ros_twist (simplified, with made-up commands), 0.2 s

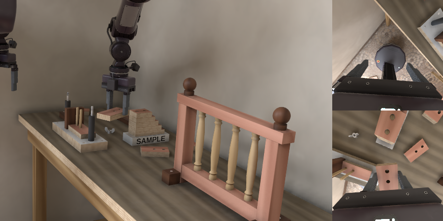R 426 -282 143, 0 0 -100, 4 -100 0, 55. L 272 144 179, 0 0 -100, 24 -97 0, 110. Base. Camera -808 -1242 540, 83 51 -24, 54 -84 7

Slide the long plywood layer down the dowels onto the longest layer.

right_twist: {linear: {x: 0.065, y: 0.177, z: 0.035}, angular: {x: 0.00, y: 0.01, z: 2.03}}
right_gripper: {position: 0.045}
left_twist: {linear: {x: 0.000, y: 0.000, z: 0.000}, angular: {x: 0.00, y: 0.00, z: 0.00}}
left_gripper: {position: 0.110}
cmd_vel: {linear: {x: 0.000, y: 0.000}, angular: {z: 0.00}}
